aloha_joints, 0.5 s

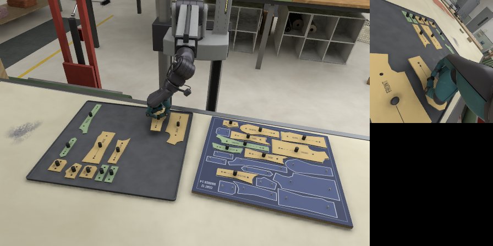R joints -5 82 30 -36 -70 76, 619 -47 29, 0 0 -100, 47 -88 0, 0, tips 18 36 104, 19 59 104, 7 32 77, -8 29 70, -17 31 61. Torso joints 599. Base. Camera 1451 154 685, -78 -8 -62, -14 99 4
[-0.085, 1.433, 0.030, -0.627, -1.217, 1.328, 0.00, 0.018, 0.036, 0.104, 0.019, 0.059, 0.104, 0.007, 0.032, 0.077, -0.008, 0.029, 0.070, -0.017, 0.031, 0.061, 0.599, 0.000, 0.000, 0.000]

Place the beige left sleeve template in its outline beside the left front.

[-0.208, 1.492, 0.044, -0.601, -1.225, 1.217, 0.00, 0.018, 0.038, 0.102, 0.020, 0.054, 0.102, 0.007, 0.032, 0.074, -0.008, 0.029, 0.066, -0.016, 0.031, 0.060, 0.599, 0.000, 0.000, 0.000]
